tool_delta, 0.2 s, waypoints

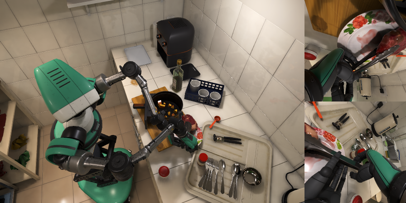R 160 1007 479, -17 98 -13, 96 14 -24, 27, tips 15 26 124, 23 68 125, 6 68 125, -10 40 67, -21 40 59. L 167 1022 547, 97 14 -18, 19 -94 28, 28, tips 15 -19 124, 20 -62 125, 4 -61 125, -13 -60 122, -27 -58 110. Base. Camera 1123, -3 77 63, 100 4 0

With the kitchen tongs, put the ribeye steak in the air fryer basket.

R501499492501500500501t500500500i500500500m500500500r500500501l500499501 L499501500500500500486t501475493i500516494m500508496r501502499l500500500 B500500500
